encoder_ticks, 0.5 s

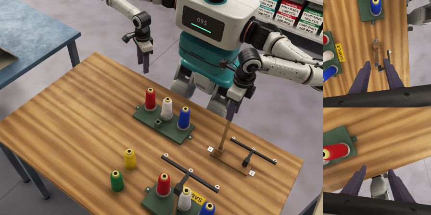R joints 94 58 -93 139 -87 89 -73, 299 -201 159, 0 0 -100, -44 -90 0, 60. L joints 108 66 -85 112 105 -107 -38, 389 317 288, -1 0 -100, -100 -6 1, 36. Torso joints 344. Base. Camera 1116 529 1144, -52 -38 -76, -62 78 3
3123,2708,994,3624,1053,3060,1216,60,3272,2801,1086,3321,3246,827,1615,36,344,0,0,2048

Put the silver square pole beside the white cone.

3123,2708,994,3625,1052,3059,1216,60,3186,2831,1055,3366,3174,914,1610,36,344,0,0,2048
